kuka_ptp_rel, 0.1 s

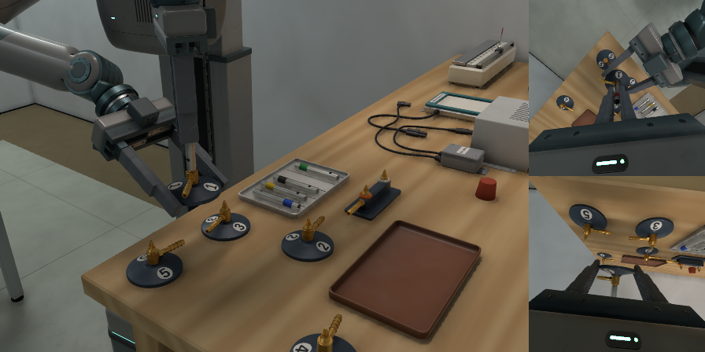R joints 79 -15 -100 80 -133 25 -141, 509 456 100, 15 85 -50, -98 17 0, 79. L joints -25 141 1 112 131 -50 156, 509 449 195, -1 -1 -100, -67 -74 1, 12. Torso joints 657. Camera 1003 866 446, -76 -46 -45, -51 86 -1

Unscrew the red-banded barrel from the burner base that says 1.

R: GRIP(69.2)
L: PTP_REL {A1 0.00, A2 -0.03, A3 0.03, A4 0.00, A5 -0.05, A6 -0.03, A7 0.04}
L: GRIP(0.3)
